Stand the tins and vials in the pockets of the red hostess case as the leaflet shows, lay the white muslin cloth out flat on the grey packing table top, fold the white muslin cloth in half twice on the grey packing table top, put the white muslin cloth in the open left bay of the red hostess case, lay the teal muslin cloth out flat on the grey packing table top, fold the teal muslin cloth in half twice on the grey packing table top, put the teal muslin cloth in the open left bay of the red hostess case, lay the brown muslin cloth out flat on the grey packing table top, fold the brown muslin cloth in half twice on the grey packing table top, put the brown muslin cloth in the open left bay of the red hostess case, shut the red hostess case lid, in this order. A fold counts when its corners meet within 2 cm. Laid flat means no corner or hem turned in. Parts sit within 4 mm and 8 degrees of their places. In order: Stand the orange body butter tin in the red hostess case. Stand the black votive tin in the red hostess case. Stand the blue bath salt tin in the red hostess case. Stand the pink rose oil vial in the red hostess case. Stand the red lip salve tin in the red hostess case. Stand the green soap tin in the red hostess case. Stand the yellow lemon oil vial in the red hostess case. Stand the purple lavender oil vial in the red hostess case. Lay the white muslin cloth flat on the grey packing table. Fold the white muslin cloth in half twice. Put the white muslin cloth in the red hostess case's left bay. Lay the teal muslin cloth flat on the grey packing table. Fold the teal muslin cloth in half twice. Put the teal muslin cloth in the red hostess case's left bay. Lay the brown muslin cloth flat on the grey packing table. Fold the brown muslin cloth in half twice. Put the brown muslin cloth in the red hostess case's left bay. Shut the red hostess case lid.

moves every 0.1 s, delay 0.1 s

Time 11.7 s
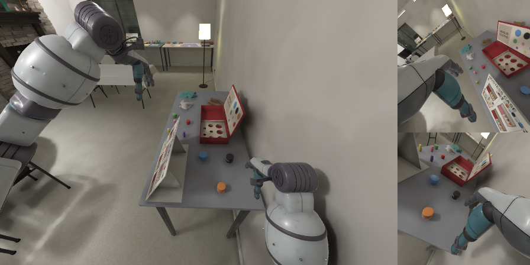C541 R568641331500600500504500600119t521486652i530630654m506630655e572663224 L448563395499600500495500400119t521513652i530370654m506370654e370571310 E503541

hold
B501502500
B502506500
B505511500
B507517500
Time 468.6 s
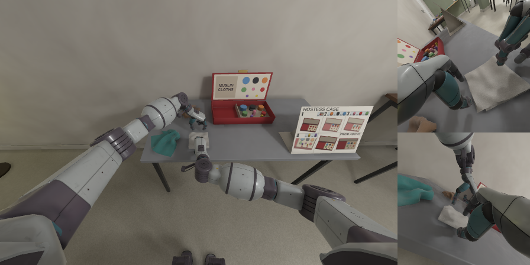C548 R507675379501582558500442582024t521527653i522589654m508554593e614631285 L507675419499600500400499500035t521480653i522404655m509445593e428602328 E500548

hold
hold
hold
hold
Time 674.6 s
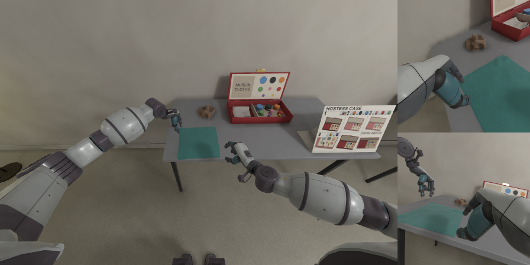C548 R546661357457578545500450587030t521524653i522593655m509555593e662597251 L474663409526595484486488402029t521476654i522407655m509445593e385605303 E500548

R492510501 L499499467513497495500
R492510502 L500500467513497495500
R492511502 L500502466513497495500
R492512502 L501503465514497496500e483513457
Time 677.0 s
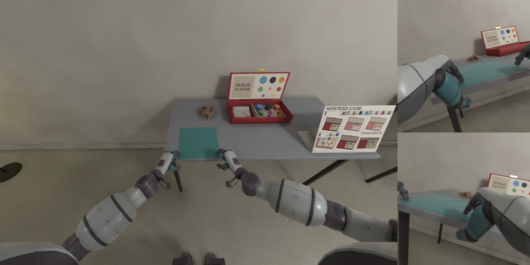C548 R538684360456578545500450587034t521520653i521596655m509555593e650615253 L477683358544578545500550413034t521479654i522405655m509445593e380637224 E500548

R500506500 L500506500
R500504500 L500505500
hold
hold
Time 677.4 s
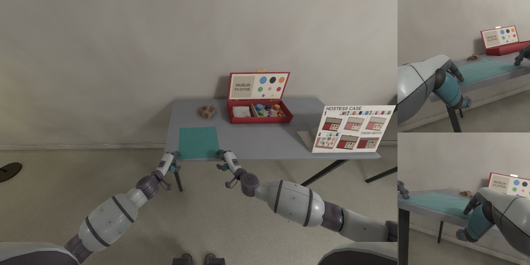C548 R537686360456578545500450586035t521520653i521596655m509555593e649617252 L477685358544578545500550414035t521479654i522404655m509445593e382639223 E500548

Ri500499499 Li499502499
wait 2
R500501500
R500502500 L499501500i500503500
R500501499 L499501499i500504500
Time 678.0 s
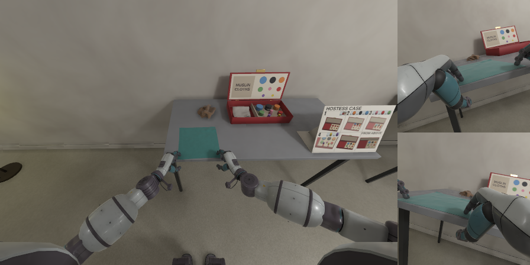C548 R537686360456578545500450586035t521520653i521597654m509555593e649617252 L477685358544577546500550414035t521480654i521402654m509445593e382639222 E500548

R500501497i500498500 L499501498
R500501494e502497500 L500501497i500505500
R500501492 L500502495
R500501491i500496501 L500502494i500505500
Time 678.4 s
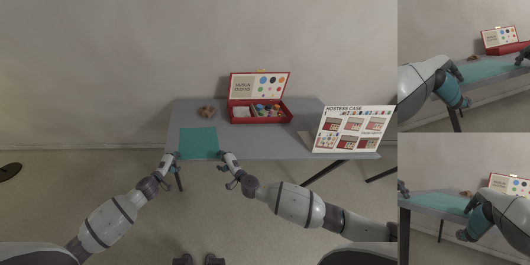C548 R538686358456578545500449586036t521520653i521597654m509555593e650617251 L477685357544578545500550414035t521480654i521403654m509445593e382639222 E500548

R500501490 L500502493
R500500491i501495500 L500502493
R500501492 L500502494i500506500
R500501493i501495499 L500502495
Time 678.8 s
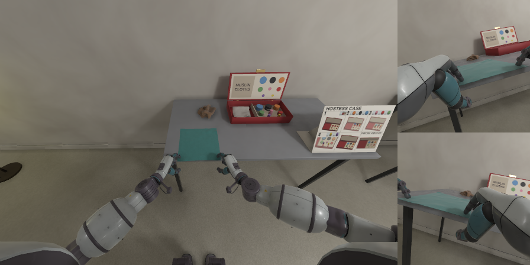C548 R538686355456578545500449586036t521520653i521597655m509555593e651616250 L477685354544577546501550414035t521480654i521403655m509445593e382639219 E500548

R500501494 L500502496
L500502497
R499501499 Li501506500
Ri499497500
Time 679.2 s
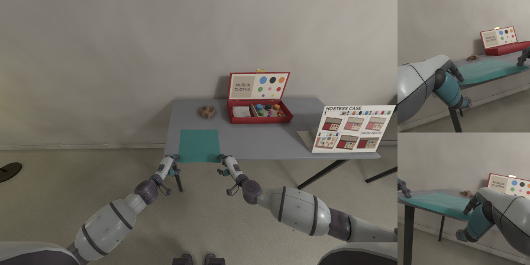C548 R538686353456578546500449586035t521520653i522595654m509555593e651616248 L477685353544577546500551414035t521480654i521403655m509445593e382639217 E500548

Li501506499
Li500506499
hold
hold
hold
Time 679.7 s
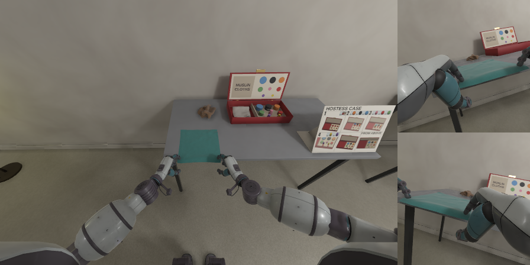C548 R538686352456578546500449586035t521520653i521595655m509555593e651616248 L477685353544577546501551414034t521480654i521405654m509445593e382639217 E500548

hold
hold
R500501501502500500500t500503500i500496500 L500502501502500500500t500497500i500502500
R500501502506500501500t500506500i501494500 L499502502506500500500t500494500i500501500
R500500503510499501500t500509500i501491500 L499501503510500500500t500491500i500499500
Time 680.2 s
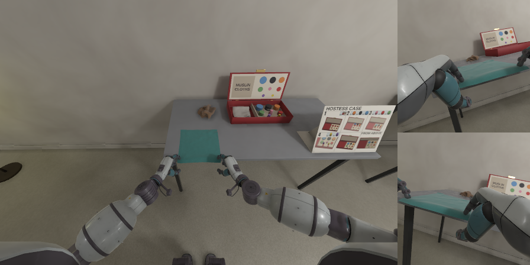C548 R538686353456576547500447585032t521521653i521594655m509555593e651616247 L477685353544576548500553415032t521478654i521406654m509445593e383639216 E500548

R500499503514499501500t500505500i500495500 L500500503513501499500t500499500i500501500
R500499504515500501500t500504500i500495500e490514491 L500500503515501499500t500497499i501506500m500500499
R500499505515500501500t500504500i500497500 L499502504515500500500i500503500m499500500
R500500506516499501500t500502499 L499503504515500500500t500496500i500504500
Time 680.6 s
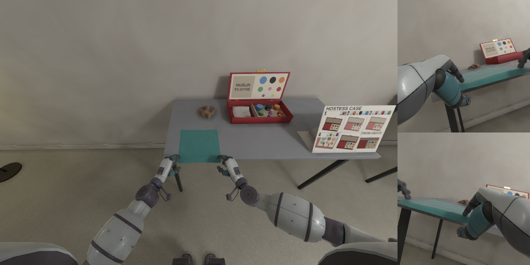C548 R538685355455566561500432573022t521528654i522587655m509554593e648621242 L477684355546565561500568427026t522473653i522409654m509445592e403648203 E500548

R500502506516499501500t501506499i501493499m500500497 L499504505515500499500i500504500m500500501
R499504505514499502500t500500499i500499500m500500501 L499506503514500499500t500497500
R499503504512499501500t500503500i500497500m499500500 L500505504512500499500i501504500e558509502
R500503503510499501500t500499501i500502501m500500502 L500503504509500500500i500501500e539505506
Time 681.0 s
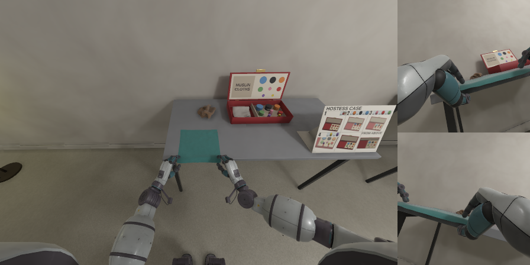C548 R538685357454551573500418557016t522532653i523583654m509554592e643626243 L476685357546551573500582443020t522470653i522413655m509446593e435657195 E500548

R500503502507499500500t500500501 L500502503507500500500t500495499i500505499m500500498
R500503501503500500500i500502500 L499503500t500499500i500502500m499500500
Lt500499500i500502500m500500499
Lt500495499i501505499m500500497
